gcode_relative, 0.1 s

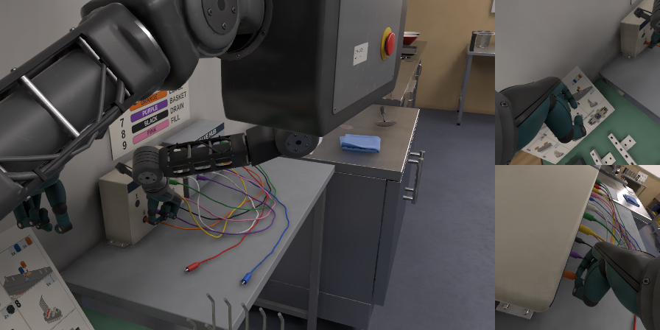R 492 -138 43, 15 18 -97, 5 -98 -17, 0, tips 15 39 107, 19 53 108, 6 45 63, -10 43 56. L 332 258 265, -21 0 -98, -98 1 21, 8, tips 17 -30 107, 18 -64 108, 6 -44 74, -10 -40 66. Base. Camera -306 647 672, 50 -77 -39, -84 -55 0

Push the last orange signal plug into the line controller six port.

T1 G91 G1 X1.0 Y0.7 Z0.1
T2 G91 G1 X0.0 Y0.0 Z0.0 A0.0 B0.0 C0.0 S8.8
